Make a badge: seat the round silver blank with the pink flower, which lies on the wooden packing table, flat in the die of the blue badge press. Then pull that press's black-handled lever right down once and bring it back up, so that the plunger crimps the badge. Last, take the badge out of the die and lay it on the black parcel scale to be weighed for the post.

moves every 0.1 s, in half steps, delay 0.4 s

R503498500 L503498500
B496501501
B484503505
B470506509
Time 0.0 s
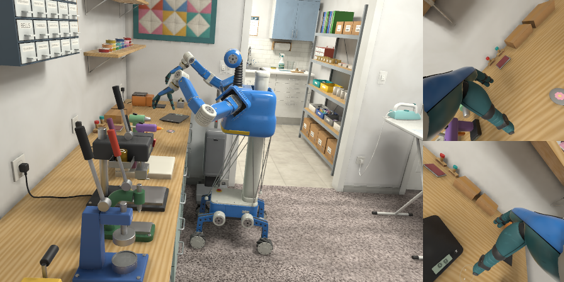C519 R437606886500600500400500505096t515488623i521606624m504606625e507602939 L436621751500600500600500494096t515512623i521394624m504394625e501614688

R514490495 B456508513
B447509515
L510494493 B442510517
B442510517
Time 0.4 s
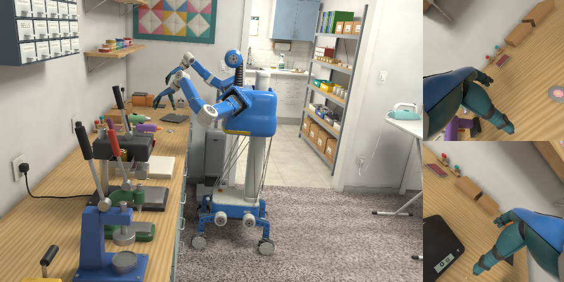C519 R439607884501600499400501504096t515488623i521606624m504606625e509602938 L439622749501600500600499495096t515512623i521394624m504394625e505614687

B447510515
B457508513
B470505509
B485502505
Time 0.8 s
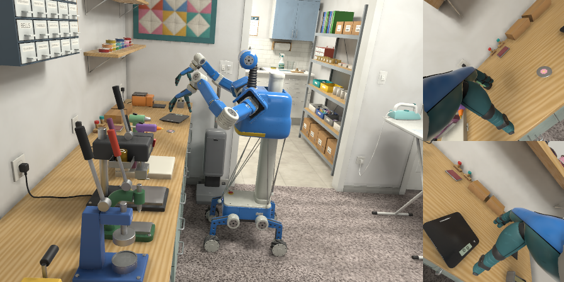C519 R460606873500600500400500500096t515488623i521606624m504606625e524602931 L467621737500600500600500500096t515512623i521394624m504394625e531614680

B496508501
B501522500
B501536500
B501542500
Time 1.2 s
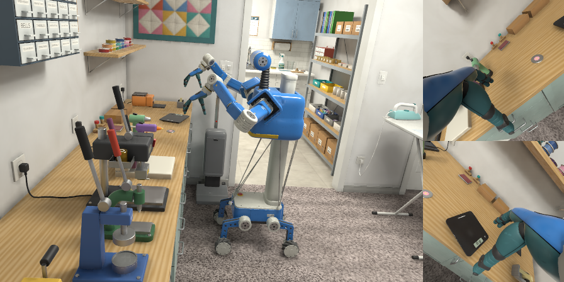C519 R475605865500600500400500497096t515488623i521606624m504606625e538602925 L486621730500600500600500503096t515512623i521394624m504394625e554614675

B501538500
B501525500
hold
hold
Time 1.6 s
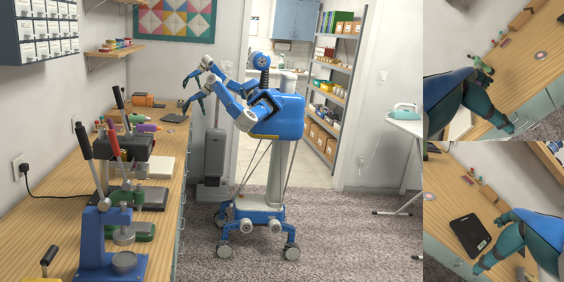C519 R473607858501600499400501497096t515488623i521606624m504606625e539602917 L485621723500600499600500503096t515512623i521394624m504394625e556614667

hold
hold
hold
hold
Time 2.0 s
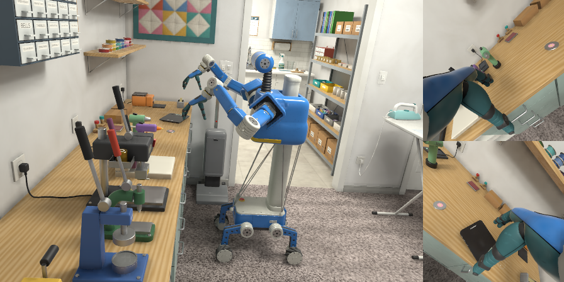C519 R474606843500600501400500496096t515488623i521606624m504606625e539602905 L485622708500600501600500503096t515512623i521394624m504394625e556614655

hold
hold
hold
hold
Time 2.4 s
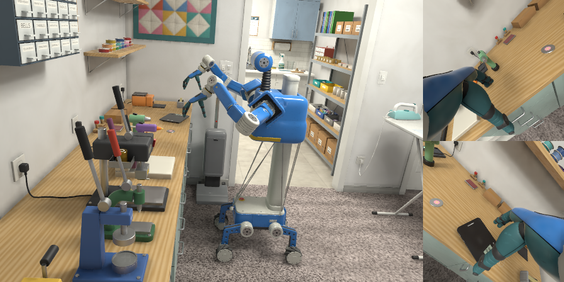C519 R474606848500600499400500497096t515488623i521606624m504606625e539602907 L485621713500600500600500503096t515512623i521394624m504394625e556614656

Rm500499500
Ri498500500m500485500
Ri496500500m500453485
Ri495500500m501445465
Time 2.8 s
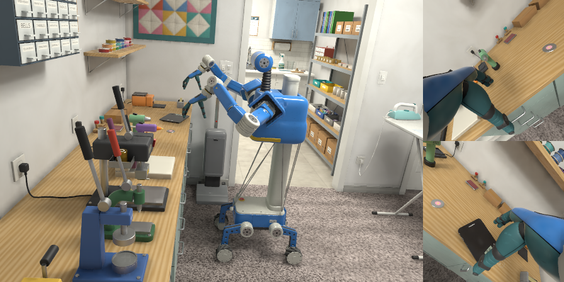C519 R474606847500600500400500497096t515488623i521606624m504606625e539602906 L485621712500600500600500503096t515512623i521394624m504394625e556614656

Rm502457453
Ri498500500m502481464
hold
Rm501499494
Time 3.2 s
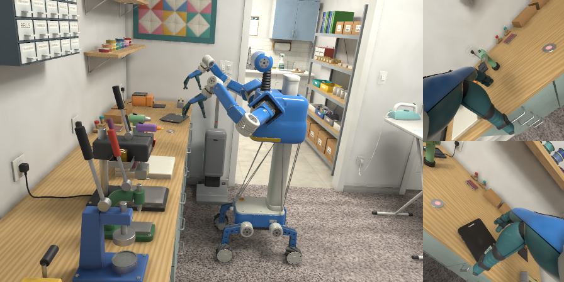C519 R474606847500600500400500497086t515488623i518605624m504574619e539602906 L485621712500600500600500503096t515512623i521394624m504394625e556614656

Rm500500498
hold
R502500496497500500500
R502502489492500499500
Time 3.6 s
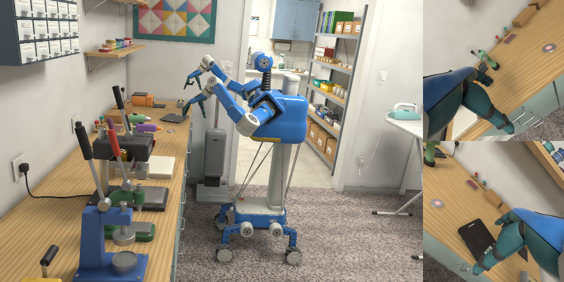C519 R474606847500600500400500497071t515488623i516605624m506543576e539602906 L485621712500600500600500503096t515512623i521394624m504394625e556614656

R502506479484502499500e500504500
R502508469479504498500e500504500
R502510462473504497500e501508502
R503512453466506495500e501510502
R504512445460508492500e501512502
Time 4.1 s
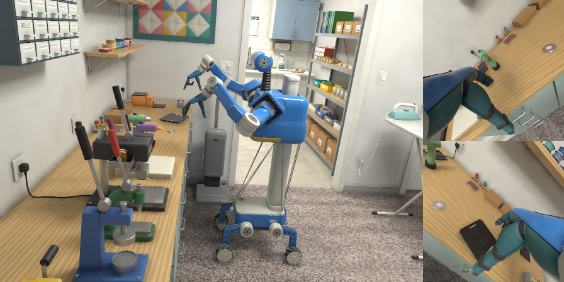C519 R474607845501600496400501497072t515488623i516605624m506544575e539602906 L485621712500600500600500503096t515512623i521394624m504394625e556614656

R508510437453510490500e501514502
R512508432447510485500e505512504
R516504427440512479500e506516505
R519500424436516473500e506520505
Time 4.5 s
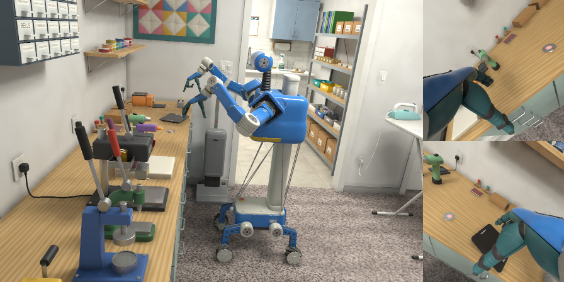C519 R474609836503597476400504500072t515488623i516605624m506544575e539604906 L485621712500600500600500503096t515512623i521394624m504394625e556614656

R521492423431520466500e506518505
R520484426425522458500e510518507
R519476431419524450500e510522507
R518470440416526440500e510524507
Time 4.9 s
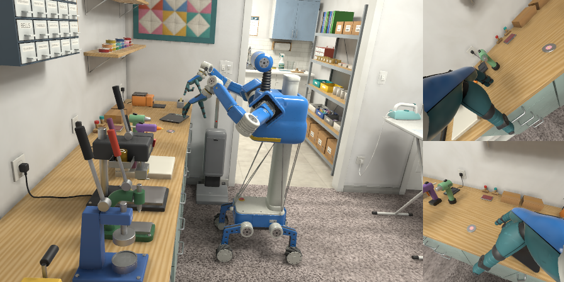C519 R477611820511580441402517505072t515488623i516605624m506544575e540606907 L485621712500600500600500503096t515512623i521394624m504394625e556614656

R512462449413526432500e509522506
R504460462413528425500e513522508
R496458478410528417500e516526508
R487458492409528410500e515524507 Le499498498
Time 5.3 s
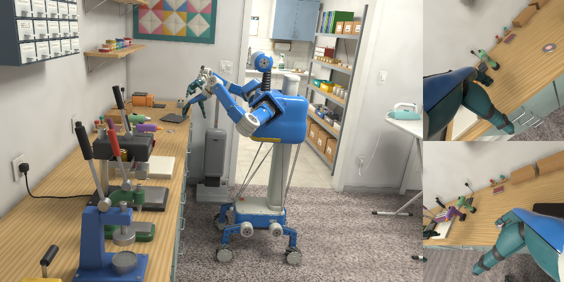C519 R481606804517535408413549502072t515488623i516605624m506544575e542610908 L485621712500600500600500503096t515512623i521394624m504394625e556614656

R476466508408526404500e511528505
R465472520407524400500
R458478531404522396500
R457490539400518394500
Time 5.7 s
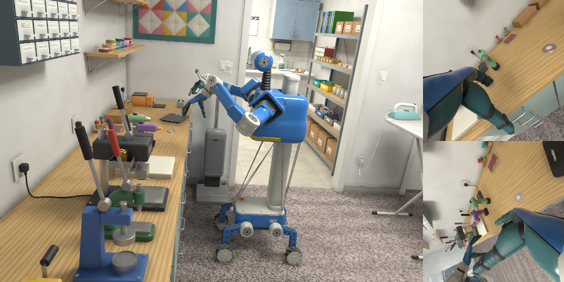C519 R480595797498469405449582474072t515488623i516605624m506544575e544614910 L485621712500600500600500503096t515512623i521394624m504394625e556613656

R457500543400514397500
R457510546398512398500e502522499
R460520544398510401500e500518497
R467526539399508406500e496516495
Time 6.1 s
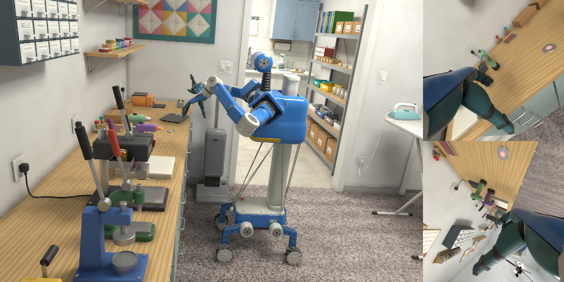C519 R470589803447436444499567426072t515488623i516606624m506544575e547618911 L485621712500600500600500503096t515512623i521394624m504394625e556614656

R473532534398506408500e495516494
R478538531400508414500e491516491
R486540525399510420500e490512493
R491546519402510423500e490514493
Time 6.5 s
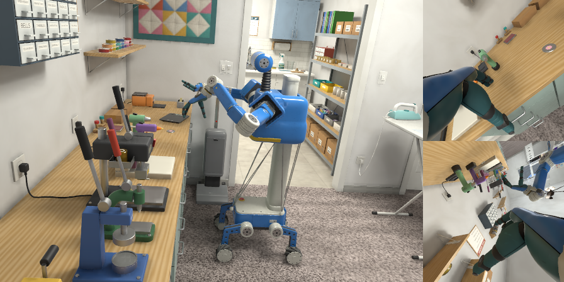C519 R460593813406467487516494401072t515488623i516606624m506544575e548622911 L485621712500600500600500503096t515512623i521394624m504394625e556614656

R496546515405512428500e490510493
R502548513409516433500e489510491
R507550510414520437500e487508492
R511550509420522442500e489510491
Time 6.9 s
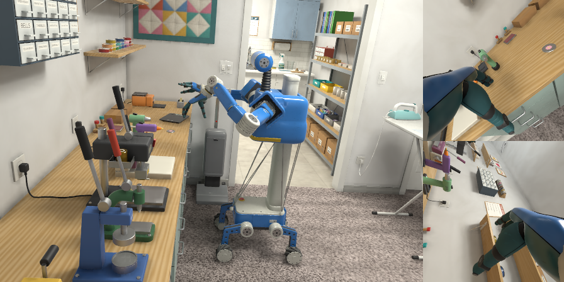C519 R455604820403523496486430430072t515488623i516606624m506544575e547625910 L485621712500600500600500503096t515512623i521394624m504394625e556614656

R515548507425524445500e490508493
R519548506433524450500e491510491
R522546506439526453500e491508491
R523544508445528456500e491510491
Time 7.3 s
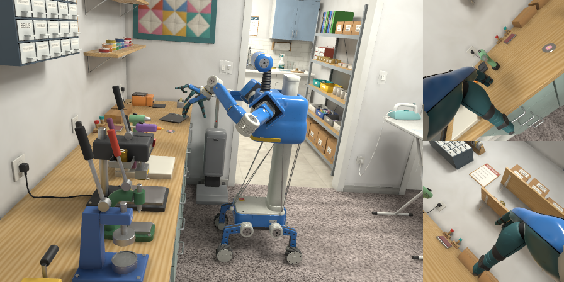C519 R456616821422559480443419485072t515488623i516606624m506544575e545627908 L485621712500600500600500503096t515512623i521394624m504394625e556614656

R522540506452528461500e491504494
R524536505460526465500e492502496
R525532507465526469500e492506493
R522528506471524474500e492508493
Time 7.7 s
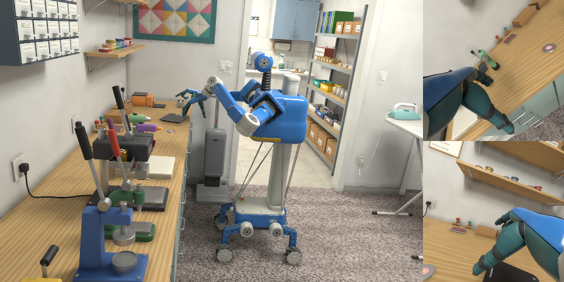C519 R460627822440570461420447530072t515488623i516606624m506544575e543629907 L485621712500600500600500503096t515512623i521394624m504394625e556614656

R520524507476522478500e494504495
R518520504481518481500e494504495
R515514504485514486500e495502494
R512510503489510488500e496502495
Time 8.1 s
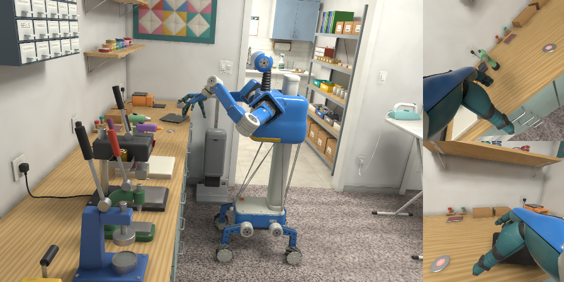C519 R465635823448571452419479556072t515488623i516606624m506544575e542630906 L485621712500600500600500503096t515512623i521394624m504394625e556614656

R510506503494508492500e496502498
Re496502498
R503500500499502498500
hold
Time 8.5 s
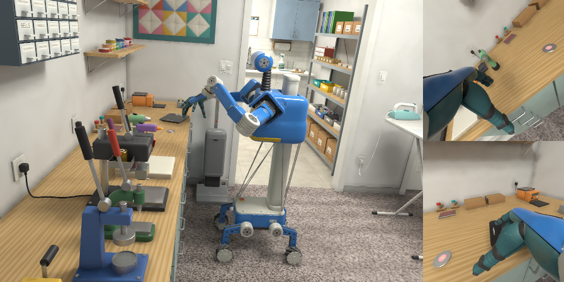C519 R468639824451570449425497567072t515488623i516606624m506544575e541631905 L485621712500600500600500503096t515512623i521394624m504394625e556614656

hold
hold
R503496500
R504494499
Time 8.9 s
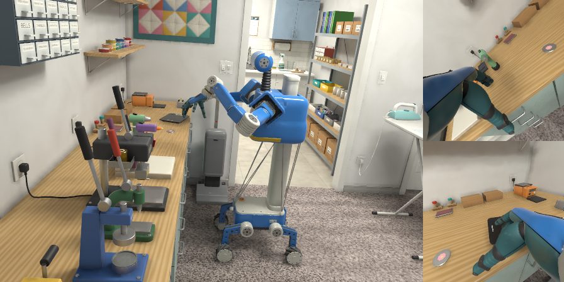C519 R469640824452571449427500569072t515488623i516606624m506544575e541631905 L485621712500600500600500503096t515512623i521394624m504394625e556614656

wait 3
R497510485t500510501i500490501 L500488507510498500500t500490501i500510501m500511500
R489524468t500512501i500489501 L499478516520496500500t500489501i500512501m500512500
R482536449t500514501i500487501 L499470523527494500500t500487501i500513501m500512500
R478542439t500512500i500487500 L498466528532494499500t500488500i500511500m500512500
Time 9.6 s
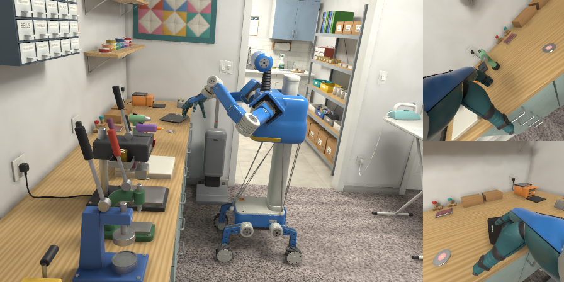C519 R469640824452571449427500569072t515488623i516606624m506544575e541631905 L485621712500600500600500503096t515512623i521394624m504394625e556614656

R477546435t500513500i500486500e457538445 L498464531534492500500t500488500i500511500m500512500
R478546437t500512500i500488500e462532448 L498462531537492500500t500488500i500510500m500512500
R481542444t500510500i500492500m500500499 L499460533537492500500t500499500i500499500m500501500
R485534452500498503500t500503500i500497500 L499460533539492499500t500490499i500505499m500503499
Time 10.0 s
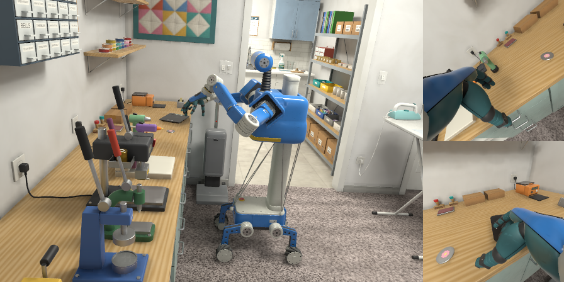C519 R467644818452571449427500569054t515499624i516594625m506544575e536635900 L485618715500599511600500506080t515501624i521406626m504405625e555614656

R488526464t500502500i500496500 L499462533537492500500t500497500i500504500m500505500
R491518474t501515498i501483497m500500498 L499464536537492500500t500496500m500505500
R495508486500500500500t500499500i499500500m500500501 L499462536538492502500t500499500i500502500m500500501
Rt500498500i499505500m500500501 L499462536540492500500t501483497i500511498m500504499
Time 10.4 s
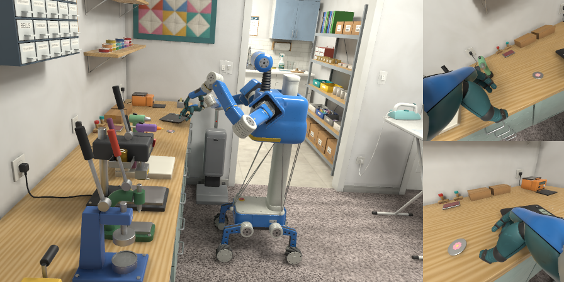C519 R462654805452571449427500569033t515513624i516579625m506544574e529642889 L484611722499593536599497511056t515489625i521417626m504418625e552617658

Ri499510501 L500464534539492499500t499500500i500501500m500501500
L499464536537492500500t500490499i500507499m500506499
L499464536537492500500t499508501i500496501m500500501
L499464536537492500500m500499500
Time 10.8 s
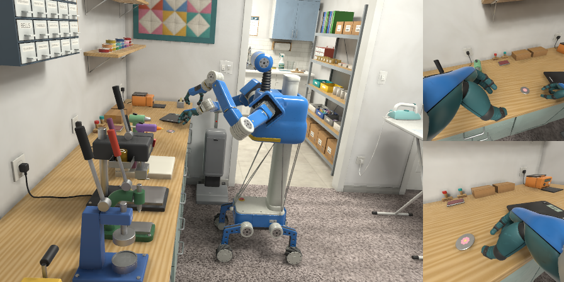C519 R460658799452571448427500568018t516522624i516568624m506544573e526646884 L483603730496581559599494515049t515485624i521421626m504421625e549621660

L500464537537492500500
L500466537537492500500i500498500
L500464537537492500500
L500466537537492500500
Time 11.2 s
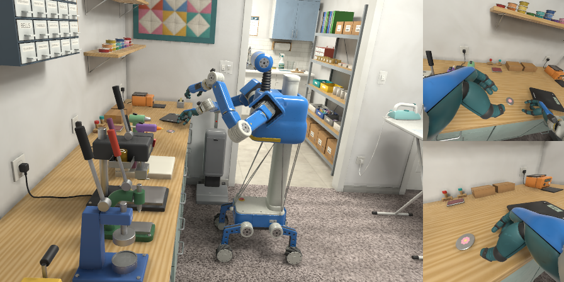C519 R460658799452571448427500568030t515516624i515578625m506544574e526646884 L482596737492563578598489518036t515477624i521427625m504425625e547626662

L498466538537492500500
L500468537537492500500
L499470533534492500500
L500474530530494500500
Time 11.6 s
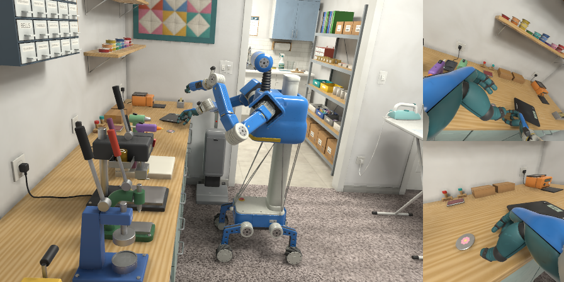C519 R460658799452571448427500568030t515516624i515578625m506544574e526646884 L481588745488540591597484520046t515484624i521423625m504422625e544630665

L499478523523496501500
L502484516516496501500
L503490510
hold
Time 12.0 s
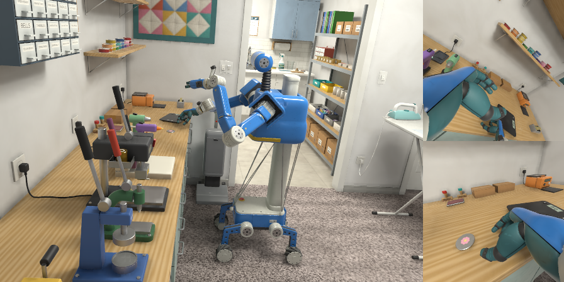C519 R460658799452571448427500568030t515516624i515578625m506544574e526646884 L480581752482516597595478521046t515484624i521423625m504422625e540635669

hold
hold
hold
hold
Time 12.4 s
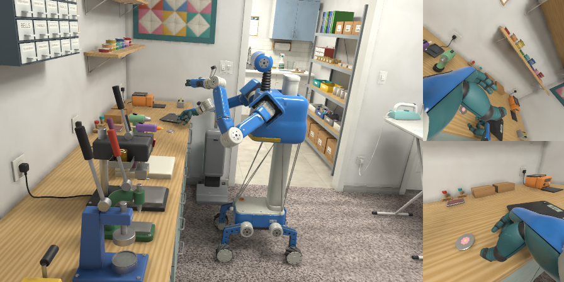C519 R460658799452571448427500568030t515516624i515578625m506544574e526646884 L480578755480505598595476521046t515484624i521423625m504422625e538638672

L504496499
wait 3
R487506485
R470512470
R460516460
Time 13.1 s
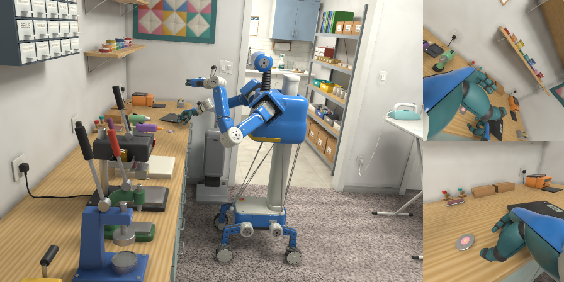C519 R460658799452571448427500568030t515516624i515578625m506544574e526646884 L480577755480505598595476521046t515484624i521423625m504422625e538637672

R457516457e474502454
R458518459500502500500e474500454
R459516461
R470516470
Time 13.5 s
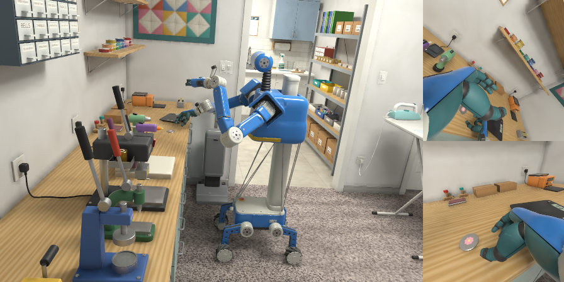C519 R456660795452571448427500568030t515516624i515578625m506544574e525647881 L480577756480505598595476521046t515484624i521423625m504422625e538637672

R480516480
R491514491
R496510498
L502496503
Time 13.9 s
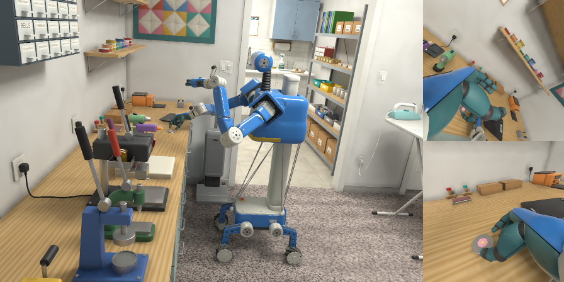C519 R447664787452571449427500569030t515516624i515578625m506544574e520647871 L480577755480505598595476521046t515484624i521423625m504422625e538637672

hold
hold
Rt498499500
R503500500
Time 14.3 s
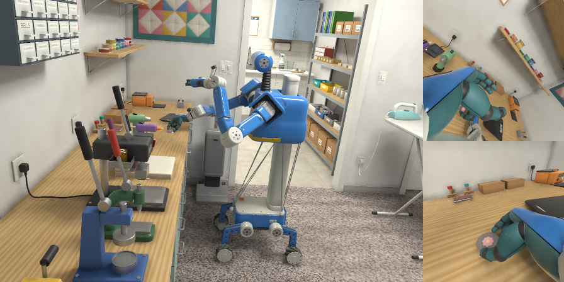C519 R445667785451571449427500569030t516516624i515578625m506544574e519648868 L480577755480505598595476521046t515484624i521423625m504422625e538637672

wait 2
Rt498505500i500495500
Rt499505500
Ri500501500
Rt499504500i500502500
R501502502t498504500
Rt498500500i500499500
Rt498503500i500495500m500500499
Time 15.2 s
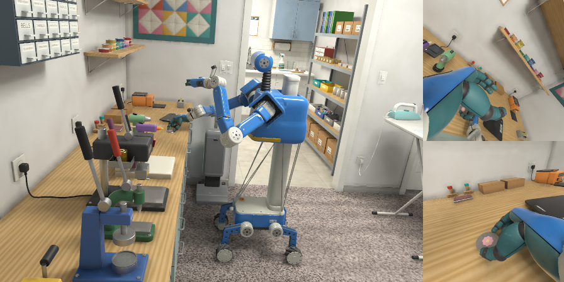C519 R445667785451571449427500569026t517518624i515576625m506544574e519649868 L480577755480505598595476521046t515484624i521423625m504422625e538637672

Rt498505499i500493499m500500497
hold
Rt499505499m500500497
Rm500500497
Rm500500497
Rm500500497
R501500502499500498500
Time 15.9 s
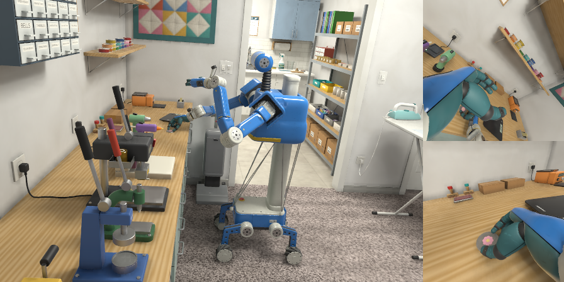C519 R445667785451571449427500569024t517520624i515575625m506544571e519649868 L480577755480505598595476521046t515484624i521423625m504422625e538637672

R501492502m500500497
R502482503
R502472503
R501464502
R501452502e487476499
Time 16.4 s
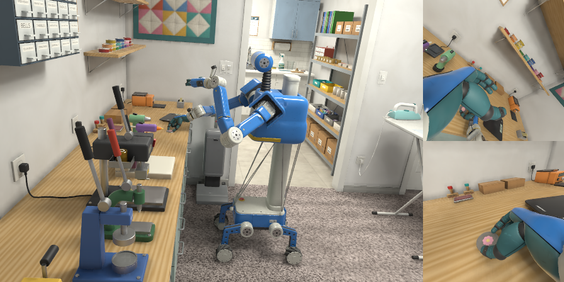C519 R445667785452571448427500568024t517521624i515575625m506544568e519649868 L480577755480505598595476521046t515484624i521423625m504422625e538637672

R502442503e485468503
R510430517
R523428535
R541440559
